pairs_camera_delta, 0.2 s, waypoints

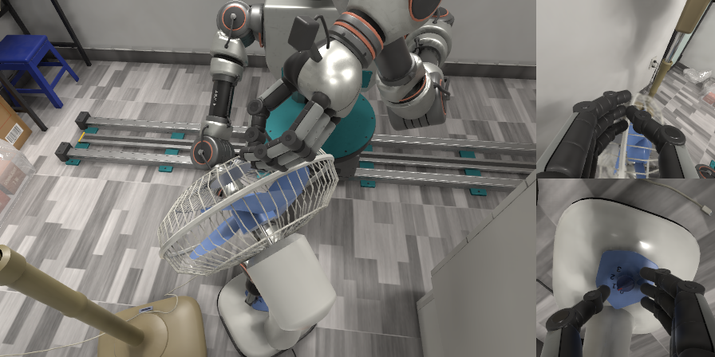R -21 351 1041, 3 57 82, 61 -66 44, 39, tips 0 -30 145, 23 27 146, 0 27 146, -23 27 146. L -10 -29 389, -65 75 15, -62 -63 47, 0, tips 0 9 145, 23 -2 146, 0 -6 147, -23 -2 146. Base. Camera 1160, -3 -58 -81

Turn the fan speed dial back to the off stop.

R: position x=+0 y=+7 z=+10 rotation rx=-0.1 ry=+0.0 rz=+0.0 grip=-20 thumb thumb_x=+0 thumb_y=+12 thumb_z=+0 index index_x=+0 index_y=-11 index_z=+0 middle middle_x=+0 middle_y=-11 middle_z=+0 ring ring_x=+0 ring_y=-11 ring_z=+0 | L: position x=+0 y=+0 z=+0 thumb thumb_x=+0 thumb_y=-2 thumb_z=-1 index index_x=+0 index_y=+1 index_z=+0 middle middle_x=+0 middle_y=+3 middle_z=-2 ring ring_x=+0 ring_y=+1 ring_z=+0 | base forward=+0 left=+0 turn_left=+0.0
